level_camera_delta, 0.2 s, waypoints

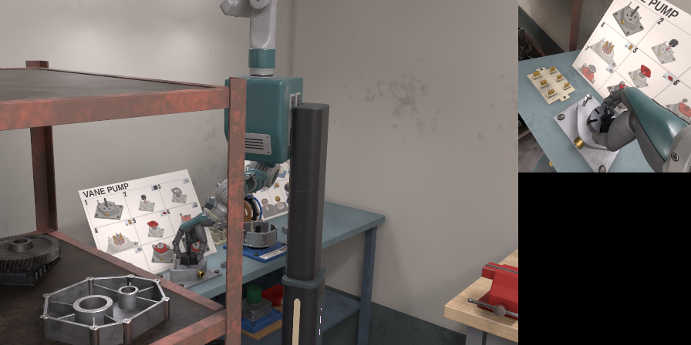R -192 636 1600, -6 97 -22, -95 1 31, 47, tips 16 16 124, 23 78 125, 5 78 125, -10 43 56, -22 42 51. Base. Camera 706, 1 23 97, 100 -3 0

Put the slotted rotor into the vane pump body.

R500506501500500500485t503543484i498476495m501478493r500500500l500500500 B500500500
